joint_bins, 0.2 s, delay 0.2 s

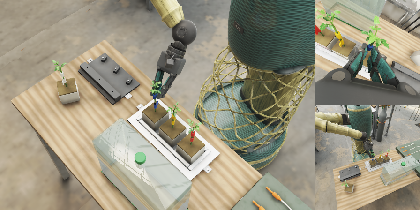R joints 120 25 62 134 51 59 99, 607 87 172, 61 31 -73, 45 -90 0, 13. Torso joints 588. Camera 973 753 1248, -26 -48 -84, -87 49 -1

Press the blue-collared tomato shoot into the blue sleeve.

126 128 127 128 125 129 130 29 128
